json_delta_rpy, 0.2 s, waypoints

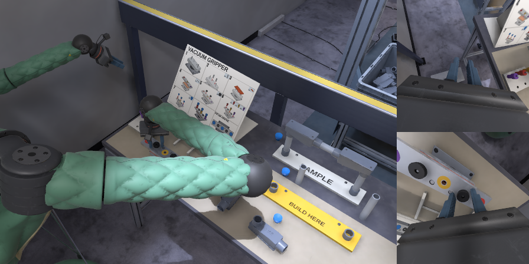R 604 -177 83, 1 1 -100, -57 82 0, 36. L 898 221 158, 55 -45 -70, -62 -78 1, 19. Camera -143 -794 1153, 60 34 -72, 49 -87 0

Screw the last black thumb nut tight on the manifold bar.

{"right": {"position": {"x": -0.3, "y": 0.4, "z": 0.7}, "grip": 0.00}, "left": {"position": {"x": 0.0, "y": 0.0, "z": 0.1}}}
